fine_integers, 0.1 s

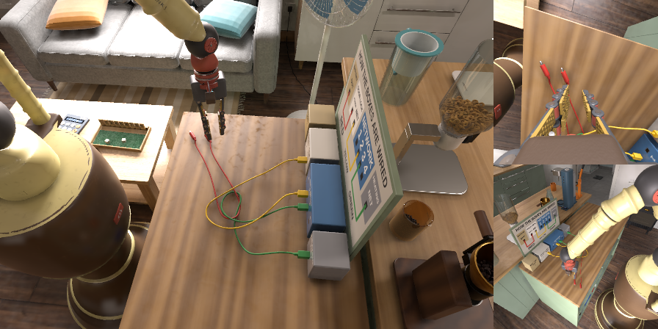R 471 242 65, 4 -14 -99, 95 30 0, 27. Base. Camera 635 -382 768, -6 58 -81, 100 9 -1
47102,24151,6525,17810,24384,-1391,2713,0,0,0

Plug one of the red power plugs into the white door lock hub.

45203,24406,5062,16097,26652,-365,2729,-12,3,2
